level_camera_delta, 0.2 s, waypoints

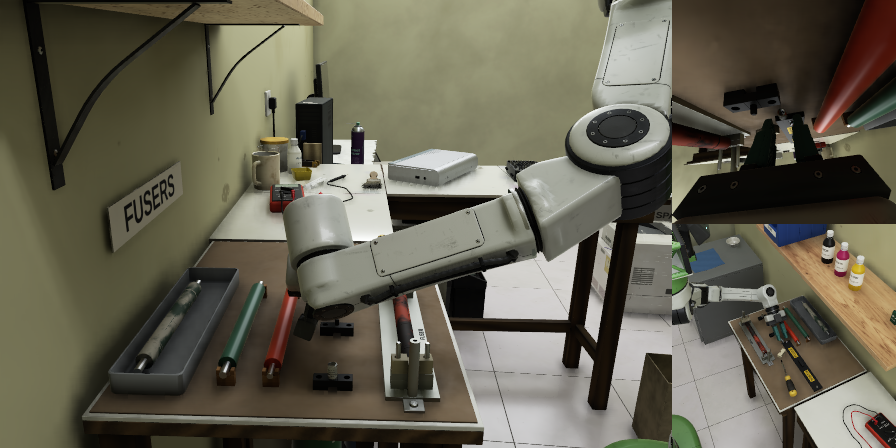R -14 369 775, 3 72 70, -100 0 4, 26. Base. Camera 398, 0 31 95, 100 0 0

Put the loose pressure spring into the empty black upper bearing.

R500507500499500499500 B500500500
